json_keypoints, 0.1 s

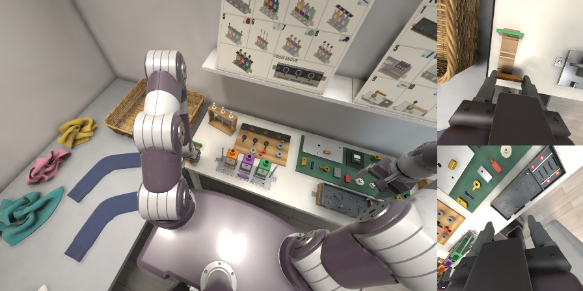R 376 -393 216, 0 1 -100, -53 -85 -1, 74. L 319 287 56, 25 10 -96, -1 -99 -11, 55. Base. Camera 5 25 821, 47 18 -86, 36 -93 0
{"right": {"points": [375.5, -393.8, 335.8, 400.9, -353.6, 216.1, 350.9, -432.8, 215.5]}, "left": {"points": [289.3, 275.0, 171.2, 318.6, 250.0, 51.5, 319.1, 324.3, 59.5]}, "base": [0.0, 0.0, 0.000]}

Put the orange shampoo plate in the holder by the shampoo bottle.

{"right": {"points": [375.4, -394.2, 335.7, 400.8, -353.7, 216.1, 350.8, -433.0, 215.4]}, "left": {"points": [289.1, 234.5, 174.6, 319.6, 211.5, 56.5, 320.2, 275.0, 61.4]}, "base": [0.1, 0.2, 0.000]}
